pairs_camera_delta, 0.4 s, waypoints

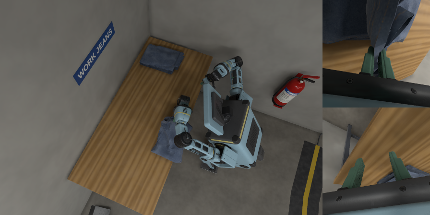R 377 -217 1868, -23 16 96, -89 37 -27, 50. L 108 100 1715, -30 75 60, -40 47 -79, 10. Base. Camera 2562, 0 -43 -90

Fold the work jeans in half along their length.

R: position x=+0 y=+0 z=+0 | L: position x=+9 y=-5 z=+38 rotation rx=-8.4 ry=-3.8 rz=+3.9 grip=-4 | base forward=+0 left=+0 turn_left=+0.0
